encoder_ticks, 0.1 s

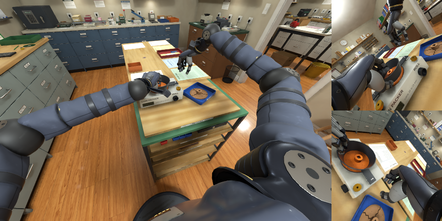R joints 93 65 -76 77 90 -69 -3, 620 -427 979, 0 0 -100, 96 27 0, 31, tips 15 24 125, 21 70 126, 4 70 125, -13 71 122, -27 73 109. L joints 87 1 -89 86 26 -48 67, 584 -235 952, 42 -34 -84, -62 58 -54, 31, tips 15 -24 124, 21 -70 125, 4 -70 125, -13 -70 121, -27 -72 109. Torso joints 575. Base. Head -28 46. Camera 121 -38 1287, 61 -33 -72, -47 -88 0
3105,2784,1181,2929,3069,1261,2009,31,15,24,125,21,70,126,4,70,125,-13,71,122,-27,73,109,3037,2056,1034,3021,2338,1506,2813,31,15,-24,124,21,-70,125,4,-70,125,-13,-70,121,-27,-72,109,575,0,0,2048,1728,2572

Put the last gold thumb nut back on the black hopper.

3114,2785,1168,2928,3074,1265,2008,30,15,24,124,21,69,126,4,70,125,-13,71,122,-27,72,109,3097,2068,1029,3011,2498,1477,2757,31,15,-23,124,21,-71,125,4,-69,125,-13,-70,121,-27,-73,109,574,0,0,2048,1729,2572
